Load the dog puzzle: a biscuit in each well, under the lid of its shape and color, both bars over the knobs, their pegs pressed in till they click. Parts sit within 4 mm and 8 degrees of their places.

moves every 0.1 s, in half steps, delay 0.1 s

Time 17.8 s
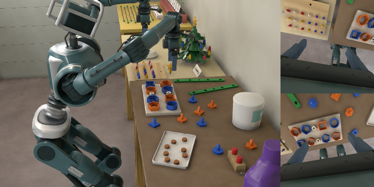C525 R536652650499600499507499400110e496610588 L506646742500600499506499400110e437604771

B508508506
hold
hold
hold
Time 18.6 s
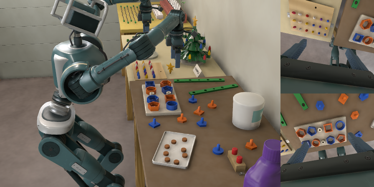C525 R539651656499600500509500400110e501610593 L507646747500600499508499400110e438604775

R503522421500500500460 L496468561500500500460
R503530408500500500460 L495470580500500500460
R504538401500500500460e482520415 L493478590501500502460
R504542401500500500460e476522417 L493486590501500502463e487506505
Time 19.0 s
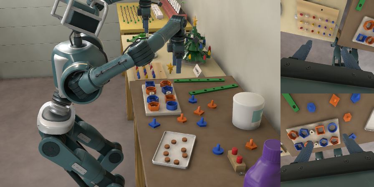C525 R540656642500600500509500400078e500612580 L506641759501600499508499400077e436606777

R503544403500500500461 L494494574e488500502
R503546403 L496496552
R505548402 L498498526
R503550403 L500500509
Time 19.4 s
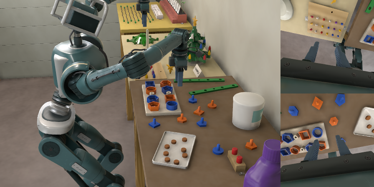C525 R541665622500600500509500400042e495618563 L505639774500600499508499400041e434608779

R504550405
R505552407
R503556408e467534452 L500500500
R503558408e465532455
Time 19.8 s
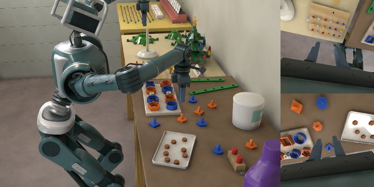C525 R542675602500600500509500400030e488626550 L505639775500600499508499400040e434608779

R502558410
R503560412
R502562419
R502558431498500501500
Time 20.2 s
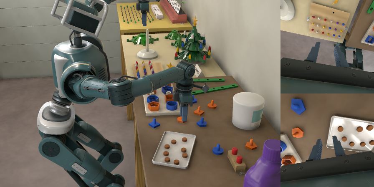C525 R543687584500600500509500400030e481634541 L505639775500600499508499400040e434608779

R503550455
R503542476
R500524491
hold
